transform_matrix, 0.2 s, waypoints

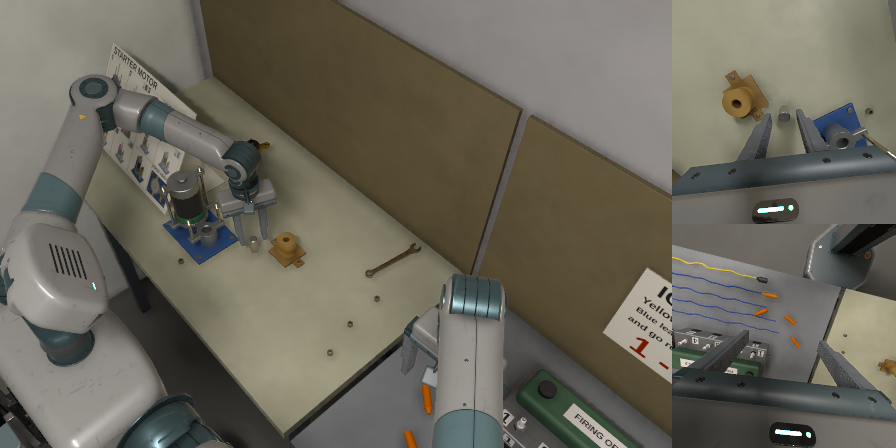R 424 -429 317, 0 0 -100, 0 100 0, 128. L 548 212 54, 0 0 -100, -91 41 0, 45. Base. Camera 11 -585 1202, 47 45 -76, 69 -72 1
right matrix: -1.000 0.000 -0.002 0.424 0.000 1.000 0.002 -0.429 0.002 0.002 -1.000 0.317; gripper: 0.128
left matrix: -0.413 -0.911 0.002 0.548 -0.911 0.413 0.001 0.212 -0.001 -0.001 -1.000 0.054; gripper: 0.045
base: 0.000 0.000 0.000

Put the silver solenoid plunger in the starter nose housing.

right matrix: -1.000 0.000 -0.002 0.423 0.000 1.000 0.002 -0.429 0.002 0.002 -1.000 0.317
left matrix: -0.411 -0.912 0.005 0.547 -0.912 0.411 0.000 0.212 -0.003 -0.005 -1.000 0.043
